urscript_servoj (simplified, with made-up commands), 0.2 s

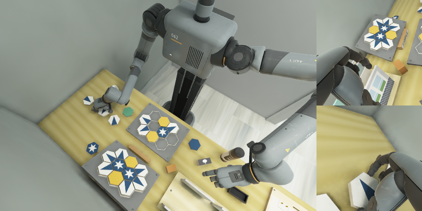R joints 0 20 -21 99 -18 -84 80, 509 -316 939, 0 0 -100, 55 -83 0, 41, tips 15 5 120, 27 82 115, 6 44 70, -13 40 62. L joints 50 117 -67 120 135 -34 -44, 466 399 1168, 2 -5 -100, -77 64 -5, 53, tips 17 0 124, 28 -94 125, 6 -44 75, -13 -40 67. Torso joints 849. Base. Camera 649 210 1845, -39 -26 -89, -60 80 3
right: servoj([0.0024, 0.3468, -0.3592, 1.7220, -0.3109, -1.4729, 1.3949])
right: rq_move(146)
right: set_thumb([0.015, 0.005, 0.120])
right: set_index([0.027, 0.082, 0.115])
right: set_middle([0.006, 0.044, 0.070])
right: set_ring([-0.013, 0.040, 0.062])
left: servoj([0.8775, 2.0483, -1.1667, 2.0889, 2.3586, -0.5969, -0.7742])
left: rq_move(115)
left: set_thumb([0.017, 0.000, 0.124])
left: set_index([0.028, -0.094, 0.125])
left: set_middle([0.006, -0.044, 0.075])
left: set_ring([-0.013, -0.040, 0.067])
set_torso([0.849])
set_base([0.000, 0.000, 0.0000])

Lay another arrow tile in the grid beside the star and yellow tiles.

right: servoj([0.0057, 0.3060, -0.4130, 1.7843, -0.3534, -1.5442, 1.3838])
right: rq_move(186)
right: set_thumb([0.017, 0.015, 0.119])
right: set_index([0.026, 0.074, 0.115])
right: set_middle([0.006, 0.044, 0.068])
right: set_ring([-0.013, 0.040, 0.060])
left: servoj([0.8776, 2.0474, -1.1676, 2.0866, 2.3607, -0.5976, -0.7772])
left: rq_move(116)
left: set_index([0.027, -0.094, 0.124])
left: set_middle([0.006, -0.044, 0.074])
left: set_ring([-0.013, -0.040, 0.066])
